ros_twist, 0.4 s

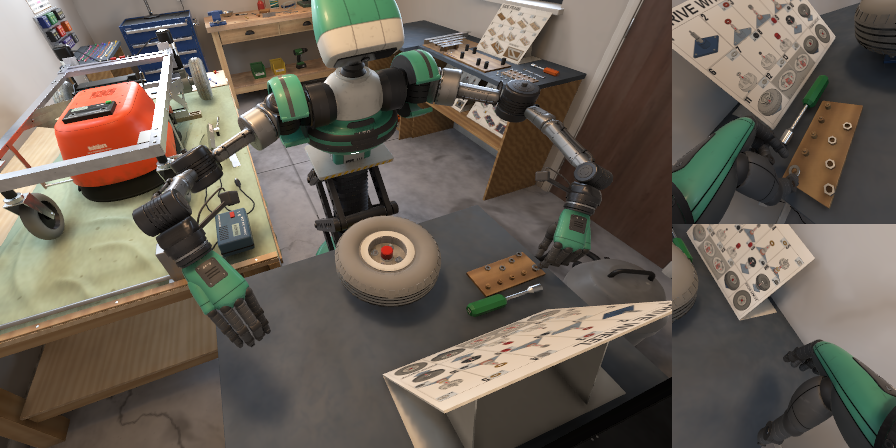R 583 -436 194, 0 0 -100, 89 46 0, 95, tips 15 -8 124, 21 102 126, 4 102 125, -12 103 122, -27 100 104. L 619 265 51, -9 -19 -98, -77 63 -5, 13, tips 15 -27 124, 16 -66 125, 7 -43 74, -9 -40 66, -22 -39 60. Base. Camera 939 -349 690, -70 20 -69, 34 94 -7

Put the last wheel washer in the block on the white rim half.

right_twist: {linear: {x: 0.000, y: 0.000, z: 0.000}, angular: {x: 0.00, y: 0.00, z: 0.00}}
right_gripper: {position: 0.095}
right_thumb: {thumb_x: 0.000, thumb_y: 0.000, thumb_z: 0.000}
right_index: {index_x: 0.000, index_y: 0.000, index_z: 0.000}
right_middle: {middle_x: 0.000, middle_y: 0.000, middle_z: 0.000}
right_ring: {ring_x: 0.000, ring_y: 0.000, ring_z: 0.000}
right_little: {little_x: 0.000, little_y: 0.000, little_z: 0.000}
left_twist: {linear: {x: 0.004, y: -0.002, z: -0.056}, angular: {x: 0.00, y: 0.00, z: 0.00}}
left_gripper: {position: 0.013}
left_thumb: {thumb_x: 0.000, thumb_y: 0.000, thumb_z: 0.000}
left_index: {index_x: 0.000, index_y: 0.000, index_z: 0.000}
left_middle: {middle_x: 0.000, middle_y: 0.000, middle_z: 0.000}
left_ring: {ring_x: 0.000, ring_y: 0.000, ring_z: 0.000}
left_little: {little_x: 0.000, little_y: 0.000, little_z: 0.000}
cmd_vel: {linear: {x: 0.000, y: 0.000}, angular: {z: 0.000}}
